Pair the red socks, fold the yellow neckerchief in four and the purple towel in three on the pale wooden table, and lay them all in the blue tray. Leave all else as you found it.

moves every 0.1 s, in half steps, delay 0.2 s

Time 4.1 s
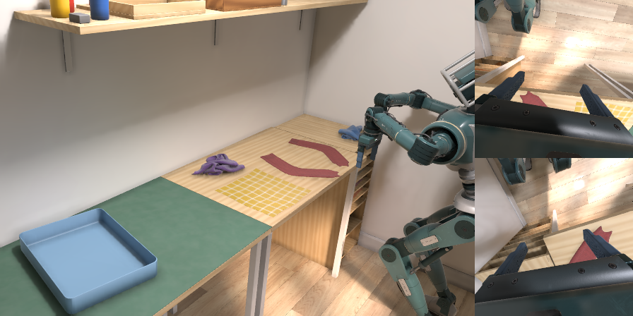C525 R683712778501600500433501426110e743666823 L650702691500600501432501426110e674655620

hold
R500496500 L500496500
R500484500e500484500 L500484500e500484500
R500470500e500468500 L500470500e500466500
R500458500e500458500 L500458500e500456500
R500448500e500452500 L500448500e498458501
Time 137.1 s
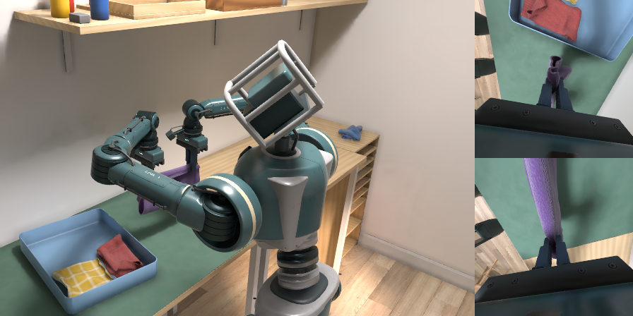C525 R469683613500600500424500565009e542623639 L438683580500600500424500566009e430629506

B509524500
B508521500
B508518500
B507515500
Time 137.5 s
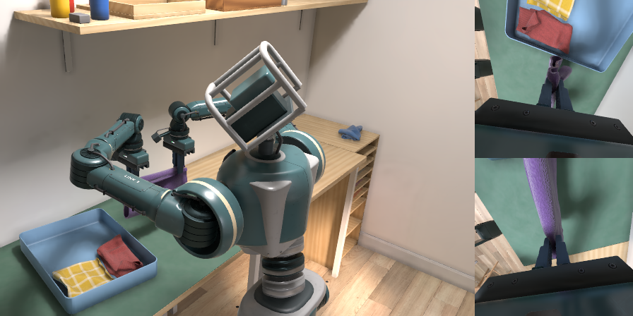C525 R459683606500600500424500565009e532623632 L428683573500600500424500566009e419629499

B505512500
B503510501
B502506501
hold
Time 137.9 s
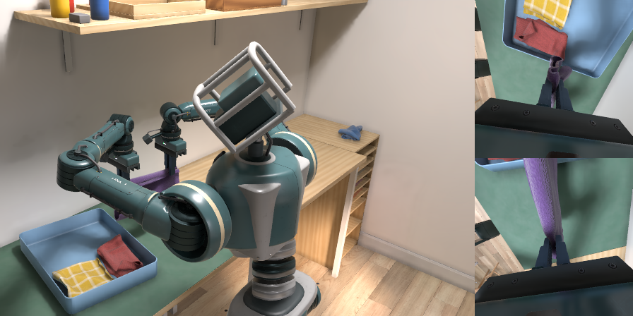C525 R453683602500600500424500565009e525623628 L422683569500600500424500566009e413629495

hold
hold
hold
hold
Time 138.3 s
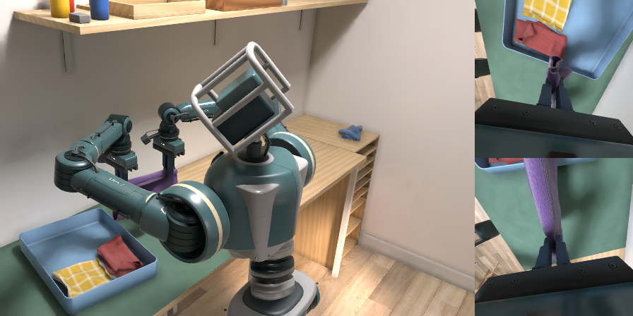C525 R452683602500600500424500565009e524623627 L421683569500600500424500565009e411629494

hold
hold
hold
hold
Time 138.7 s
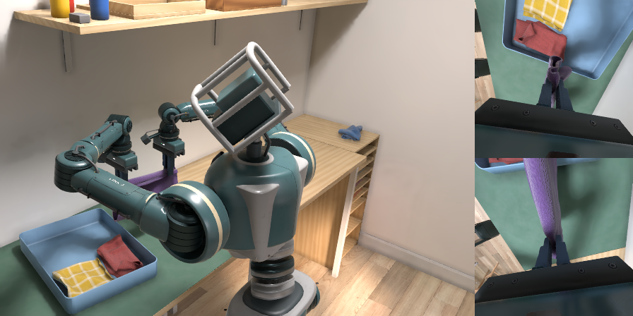C525 R452683602500600500424500565009e524623627 L421683568500600500424500565009e411629494

hold
hold
hold
hold
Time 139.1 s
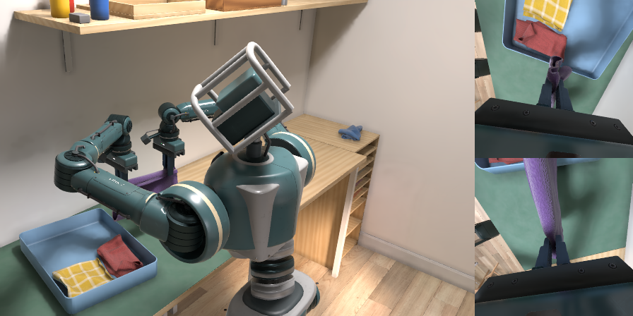C525 R452683602500600500424500565009e524623627 L421683568500600500424500565009e411629494

R495500498 L495500498500500500500
R463506487504502505500 L462506490504502505500
R426512476510504511500 L421512481509502509500
R400514469515504513500 L395516471512504512500
R390514467516504514500 L387518469516504514500
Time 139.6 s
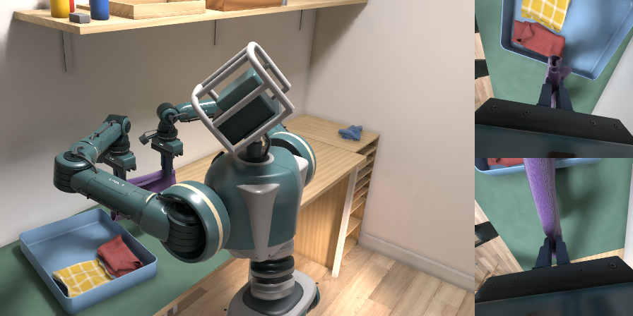C525 R449683601498600501425498566009e521623626 L418683568498600501425497566009e410629492

R389516465514504515500 L385518470517504516500e482512440
R388516466515506517500 L382516469515504517500e487508446
R385516465517506516500 L380516470515504517500
R388518466517504516500 L383518470517504516500
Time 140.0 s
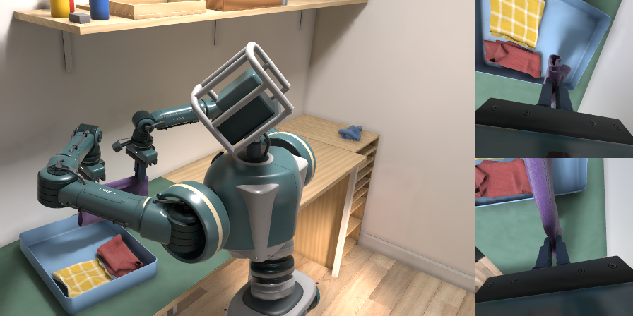C525 R426687593489599512427484567009e501624616 L394687561489599513428483567009e406633479

R396522473515504517500 L391522473514504515500
R411528481513504514500 L409528482511504513500
R437544498509502509500 L437544498507502510500
R461560512 L460560509504500505500
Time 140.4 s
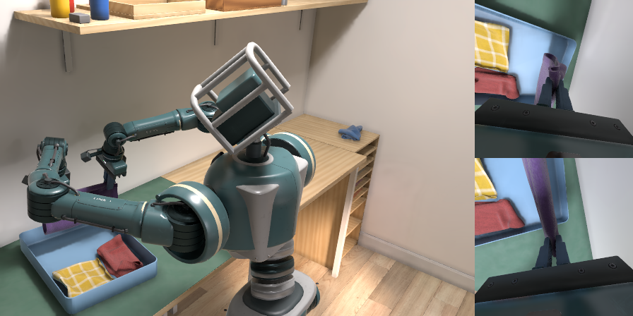C525 R401691586479595523433468567009e484629599 L368691555479595524433468567009e404637471

R474568524 L474568519e504528531
R479568526500502500500 L479566521500500500500
R486570520499500498500 L484566517497500499500
R493570512498500496500 L493568508496500497500
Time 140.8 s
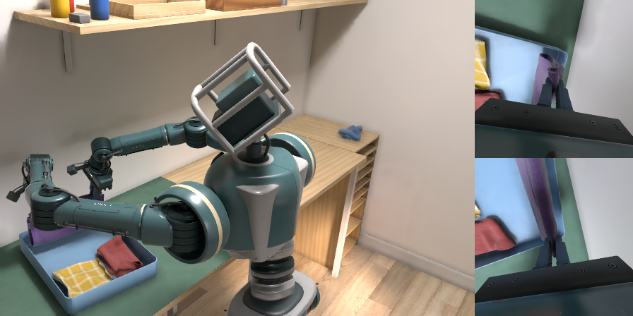C525 R391703587475593527434464566009e477639589 L357703557476593527435464566009e404644475

R513560491496500495500 L512560488494500496500
R532552466495500494500e509508513 L530550465494500496500
R541544457493500495500 L540544454494500496500
R542542455493502495500 L542540453495500494500
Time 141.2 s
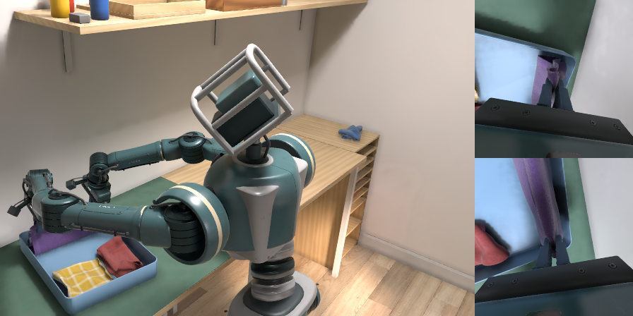C525 R390718588478595524433467567009e475649585 L356718558478595524434468568009e406651481

R539542461495502494500 L537540457495500494500
R531536467496500495500 L530534465496500495500
R523532475 L523532473
R518528482 L515528481
